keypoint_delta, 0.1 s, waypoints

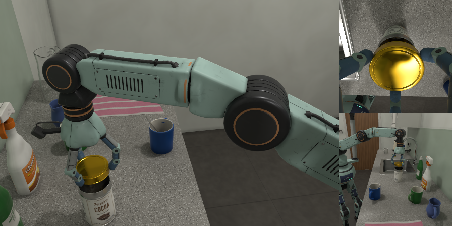R -186 498 518, 1 100 0, 34 0 94, 77, tips 0 -44 146, 42 24 146, -41 24 147. Camera 672, 0 56 83, 100 1 0

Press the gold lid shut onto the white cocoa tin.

R500500500506500514496500486t500534489i456476481m543475480
